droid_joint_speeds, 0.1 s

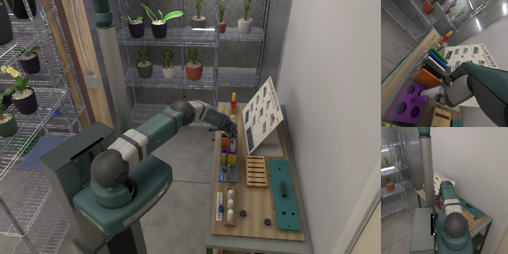R joints -90 82 51 6 -20, 53 747 129, 21 8 -97, -28 96 2, 10, tips 15 29 125, 16 63 126, 7 44 67. Torso joints 880. Base. Camera 678 -343 1236, -50 59 -63, 78 63 -3

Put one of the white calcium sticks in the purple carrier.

[-0.02, 0.04, -0.04, 0.00, 0.01, 1.00, 0.000, 0.000, 0.000, 0.000, 0.000, 0.000, 0.000, 0.000, 0.000, 0.000, 0.000, 0.000, 0.00]
